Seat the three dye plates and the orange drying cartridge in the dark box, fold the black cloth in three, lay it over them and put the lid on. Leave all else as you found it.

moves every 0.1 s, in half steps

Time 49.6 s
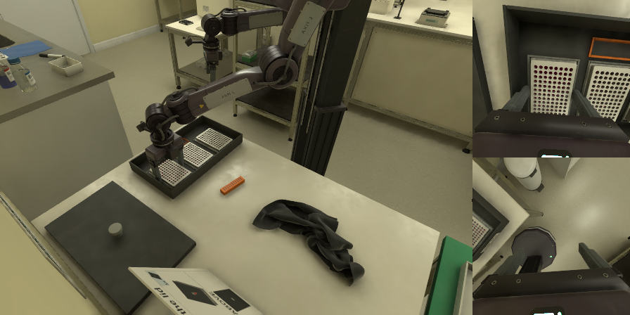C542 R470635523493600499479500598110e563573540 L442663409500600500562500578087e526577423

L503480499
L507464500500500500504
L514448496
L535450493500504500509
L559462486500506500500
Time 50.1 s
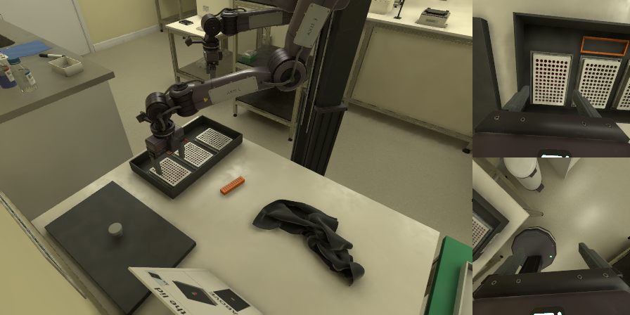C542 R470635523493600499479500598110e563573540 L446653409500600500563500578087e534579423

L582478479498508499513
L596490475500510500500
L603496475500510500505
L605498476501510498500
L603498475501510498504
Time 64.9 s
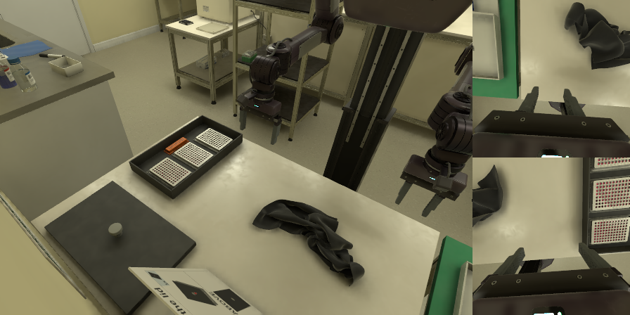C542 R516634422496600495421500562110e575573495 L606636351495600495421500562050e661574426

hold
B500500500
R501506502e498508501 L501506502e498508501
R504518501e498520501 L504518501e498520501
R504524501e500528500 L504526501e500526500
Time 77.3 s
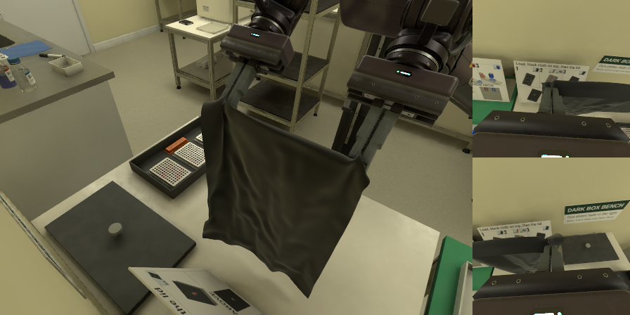C542 R493559346452562438421501562003e518576456 L536559312451562439422500563003e634575361

hold
hold
hold
hold
hold
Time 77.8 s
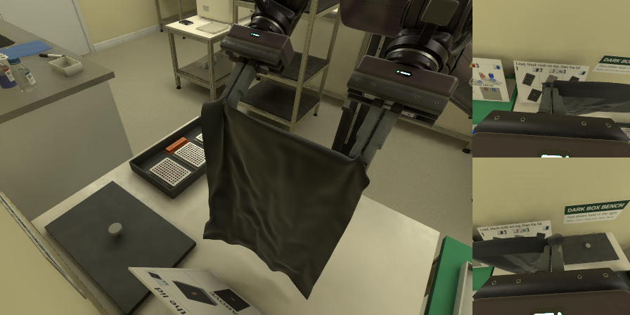C542 R493559346452562438421501562003e518576456 L536559312451562439422500563003e634575361

hold
hold
hold
hold
hold
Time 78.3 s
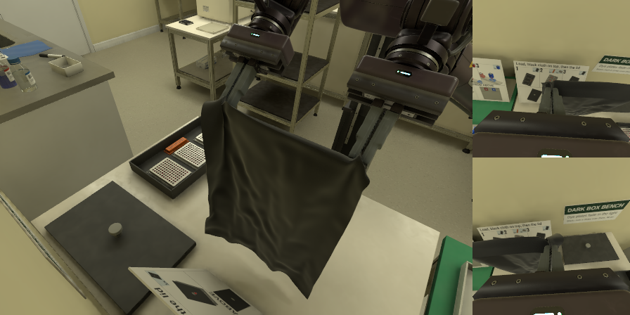C542 R493559346452562438421501562003e518576456 L536559312451562439422500563003e634575361

hold
hold
R501510510 L510510505502498499500
R508520516504502499500 L515522512503498497500
R513536525508502497500 L520536521505498496500
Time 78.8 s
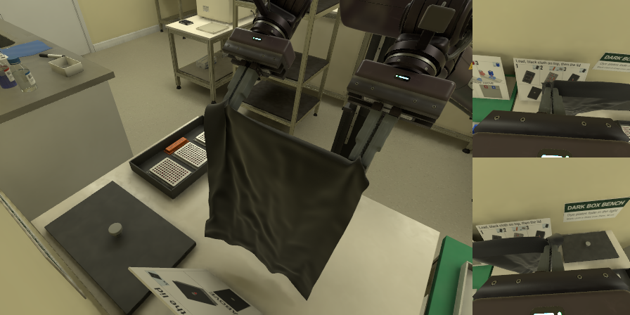C542 R494562348452563439421501562003e518576457 L537562314452564440422500563003e636576362

R519548531509500495500 L526548527509498495500
R527558539510500492500 L533558533510498492500
R528562545512502492500 L537562538511498490500
R532562548514502491500 L539562544511498490500
R534562549516502490500 L542564547513498489500
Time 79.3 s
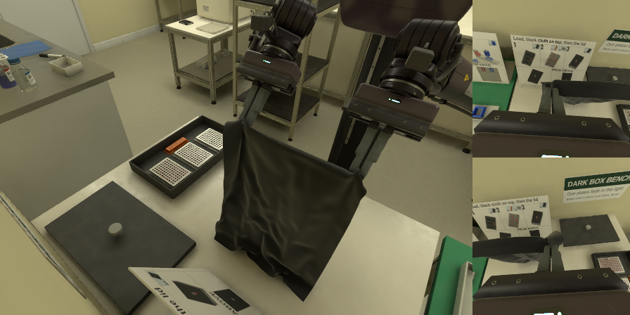C542 R503578359458572445421501562003e521579468 L545578324456572446422500563003e646578366

R537564553516502490500 L544564548515498488500
R539564556516500490500 L545564550515498488500
R539562556516500490500 L546564552512498487500e536498511
R538562554516502490500 L545562550512498487500e533498510
R534562548516502490500 L540562543513498489500e525504523
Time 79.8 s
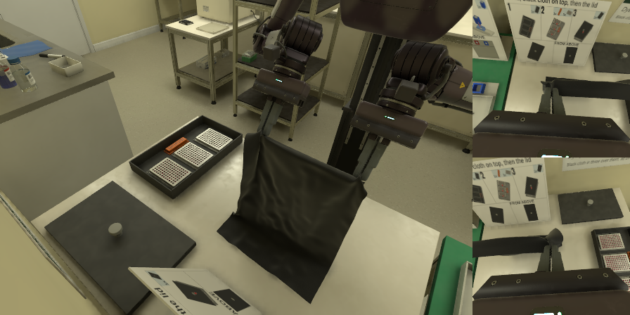C542 R513594372465583456422500562003e525580480 L556594338464582456422500563003e657579371

R524560538514500491500 L530562532513498489500e514510533
R505558513512500492500 L512558509511498490500
R485556486510502492500 L492556484509498490500
R467554467509502495500 L474554462508498493500
R459552455508500497500 L465552449506498494500
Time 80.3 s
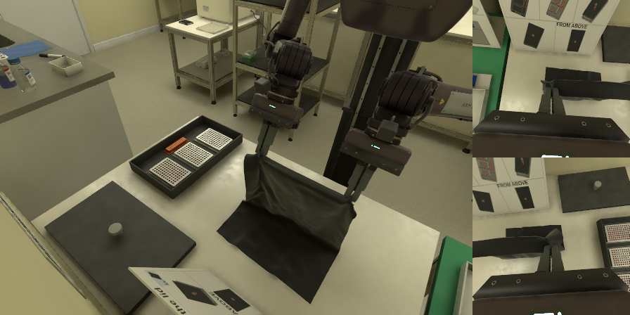C542 R511609369471588463422501562003e535583478 L554609335470588464422499563003e651584383

R455550450508500497500 L462552446504498494500
R456548452507500495500 L463550447504498494500
R458548453505500496500 L465548449505498496500
R458550453506500498500 L465550449505498496500
R456550452506500498500 L465550449504498494500
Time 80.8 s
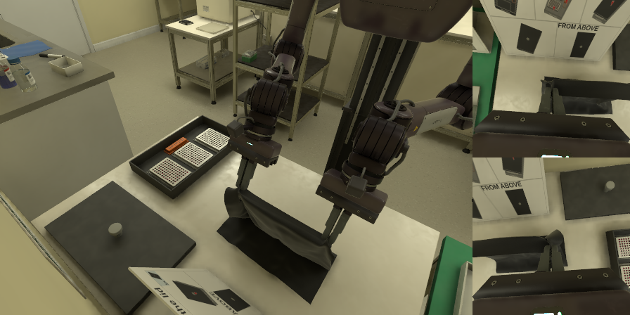C542 R499623355475591468421500562003e539584461 L542623320474591468422500563003e631585388

R456548452507500495500 L463550447504498494500
R458548453507502495500 L463550447507498495500
R461548456505502496500 L468548452507498495500
R476546474507500495500 L481544471506500494500
R495540498511500494500 L498540494508500493500
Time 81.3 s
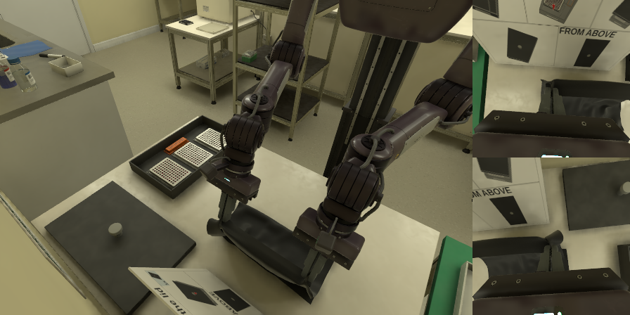C542 R490636343480594474422500562003e536579443 L533635308479594475422500563003e614579382

R517534526512500492500 L523536524510498492500
R535532551514500491500 L541532545511498490500
R545532563516500490500 L552530558512498487500
R546532564515500488500 L553530560515498488500
R542536559515500488500 L548536553515498488500
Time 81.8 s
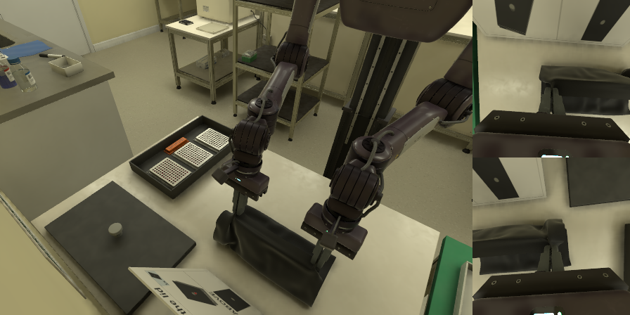C542 R500644356489598485422501562003e540582447 L543644321488598486422499562003e618581386

R539542552514500491500 L542542549513498489500
R533546546512500492500 L538548542511500490500
R530550543512500492500 L534550537509500490500
R528552539510500492500 L533552535507498491500
R526552538509500495500 L533552533508498493500
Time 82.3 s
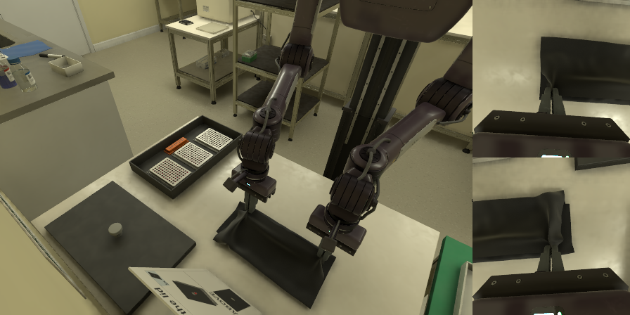C542 R508656366496600494422501562003e544583451 L551656331495600495422499562003e621583390

R525550536509500495500 L530550532508498493500
R523546534509500495500 L528546531506500494500
R518536528507500495500 L522536522504500494500
R513524519505500496500 L516524516504498494500
R507512513 L512510509
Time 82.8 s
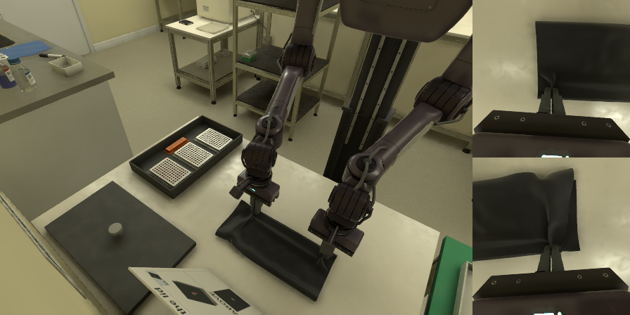C542 R512665371500600499422501562003e546584452 L555665337499600500422499562003e621583392

hold
L507502502
hold
R502502506503500501527
R500500506 L507506502
R498498507502500499540 L507510502
R497500510500500500540
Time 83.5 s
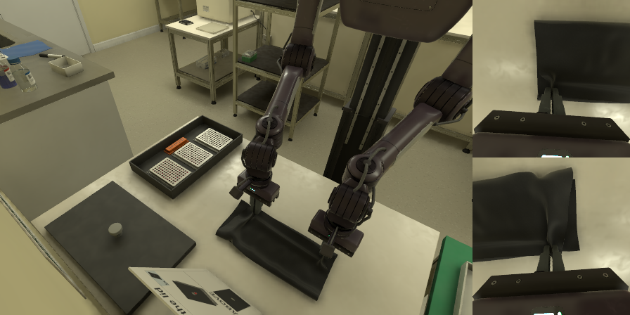C542 R512665372500600500422500563011e546584452 L556666337499600500422500562002e621583392

R499500509500498500531
R497500510
R493500509500500500490
R491500510
R491500510500500500487
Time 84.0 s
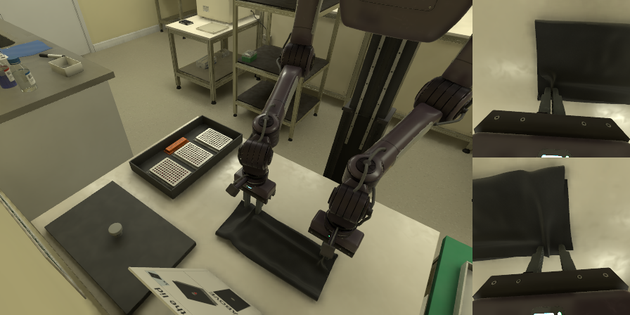C542 R510666374500600500422500562030e545584454 L556666336500600500422500562003e621583392

R491500512
R493500511
R494500508
R494502506 L504504505500500500527
R497506503 L506498504
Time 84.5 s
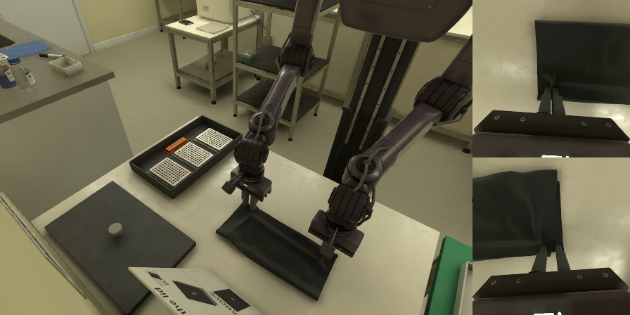C542 R507666376500600500422500562017e545584455 L556666336500600500422500562003e621583392

R501508502 L506494504502500499540
L508494499502500499540
L509496497500500500520
L513500493
L514500491500500500490
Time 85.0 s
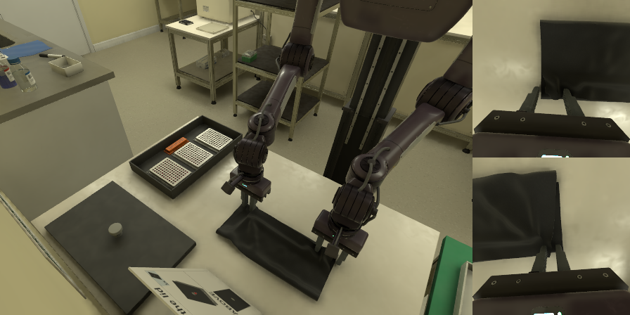C542 R507666376500600499422500562017e545584454 L558665336500600500422500562048e623583392

L516500490500500500482
L516500490500500500469
R501506504 L516500490
L514498491
L512498492
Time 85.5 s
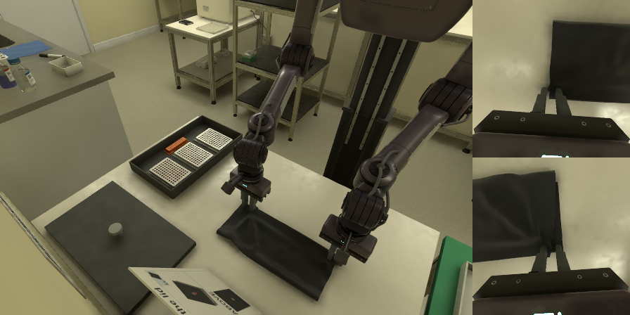C542 R507666376500600499422501562017e545584454 L562665333500600500422500562017e624584392

R501504504503500501508 L511498494500500500508
R498498505 L508492497
R494488508500500500518 L505484496500500500518
R488470513 L508470493
R483452517500500500525 L514458491500500500512
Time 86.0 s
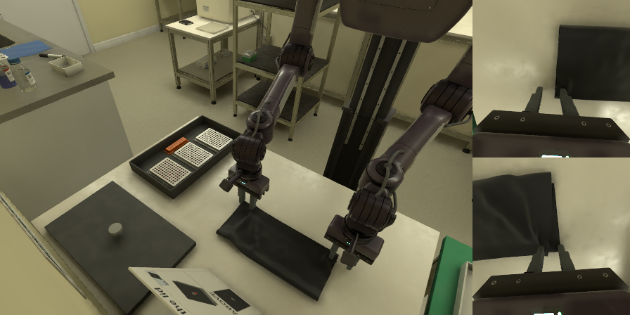C542 R505663377500600500422500562035e545585456 L564662330500600500422500562035e626584392

R473440520499500503500 L522446484498500501500
R464434525497500503504 L529440475496500501504
R460432525497500503500 L531436468495500504500
R459438523497500503500 L530440466495500504500
R468454518497500503500 L526454472
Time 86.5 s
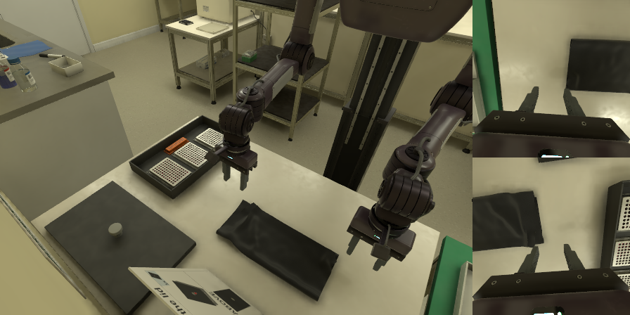C542 R496646383498600497422500562050e546585461 L571646323497600497422500562050e633585392

R479470512 L517470481498500501500
R489484506 L507484491
hold
hold
hold
hold
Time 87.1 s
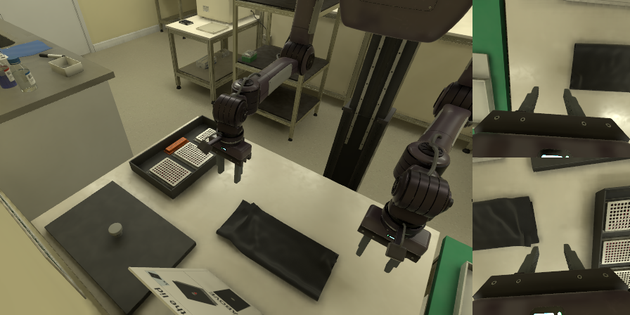C542 R492642385497600496422500562050e546585461 L573642320497600496422500562050e634585391

R511504494500500500496 L493504509502500499496
R523510481502498499495 L479510518502498499495
R539516467503498497500 L459516533504498499500
R550522455505498496500 L446522546505498496500
R558530448503498497500 L438528552503496497500
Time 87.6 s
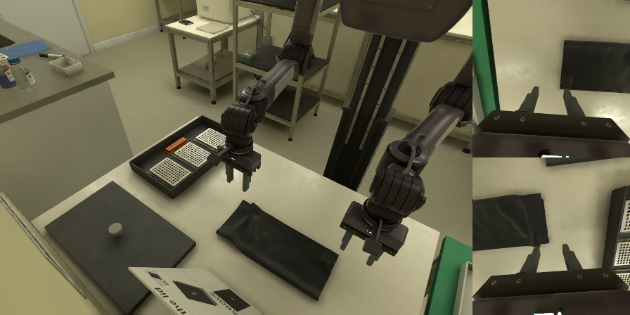C542 R500646378499600499421500561045e545585457 L564646327499600499421500561044e630585390

R558532448501498497500 L437532550504496499500
R547536460 L451536542502498499500
R531536474500498500500 L466536529
R517530488 L484530516
R508520497 L494520508
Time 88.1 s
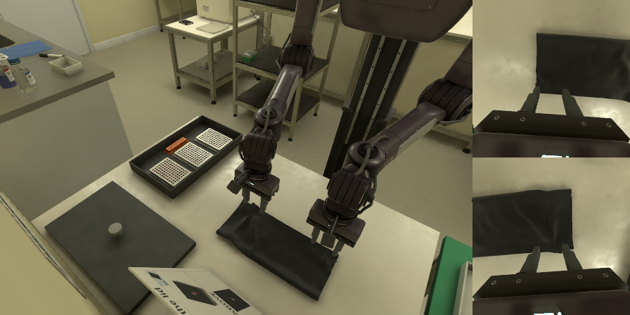C542 R511656368500600501420500560045e545583450 L552655336500600500420500560045e622583391

R503508501 L501510504
hold
hold
R500510500 L502510499
R500522500 L502522499
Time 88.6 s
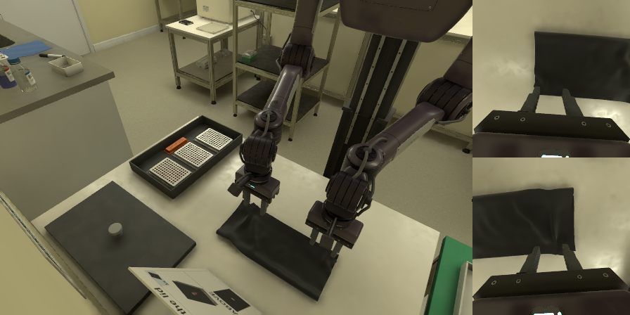C542 R511658368500600500420500560045e544583450 L552658336500600500420500560045e622583391

R501530502 L501530502
R501534502 L501534502
R503530501 L501528502
R503520501 L501520502
R501512502 L503514501
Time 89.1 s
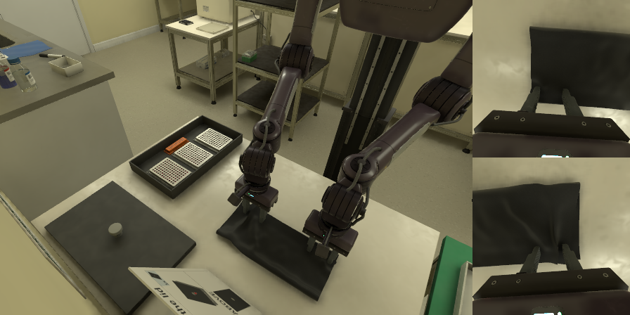C542 R511666367500600500420500560045e543582447 L552666336500600500420500560045e619582390

R503508501500500500490 L503510501500500500490
R504508501500500500490 L499508504500500500490
R508508499500500500490 L498508505500500500490
R509508497 L496508508
R509508497500500500490 L494508508503500501490
